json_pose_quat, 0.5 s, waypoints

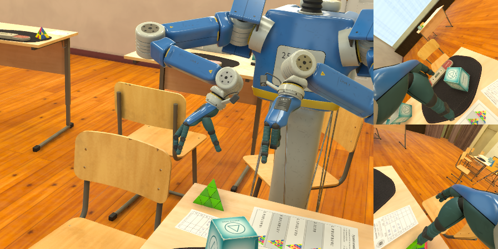R 480 -186 197, 21 23 -95, 47 -88 -11, 96, tips 15 -12 123, 21 106 124, 4 106 125. L 597 54 296, 0 0 -100, -100 0 0, 72, tips 15 12 123, 16 -106 124, 6 -44 74. Camera 1696 294 764, -86 -37 -35, -42 91 7
{"right": {"position": [0.480, -0.186, 0.197], "rotation": [0.090, -0.960, -0.232, -0.130], "gripper": 0.096, "thumb": [0.015, -0.012, 0.123], "index": [0.021, 0.106, 0.124], "middle": [0.004, 0.106, 0.125]}, "left": {"position": [0.597, 0.054, 0.296], "rotation": [0.000, -0.707, 0.707, 0.002], "gripper": 0.072, "thumb": [0.015, 0.012, 0.123], "index": [0.016, -0.106, 0.124], "middle": [0.006, -0.044, 0.074]}}

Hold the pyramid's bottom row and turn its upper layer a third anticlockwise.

{"right": {"position": [0.425, -0.155, 0.203], "rotation": [-0.001, -0.954, -0.298, -0.001]}, "left": {"rotation": [0.000, -0.707, 0.707, 0.001]}}
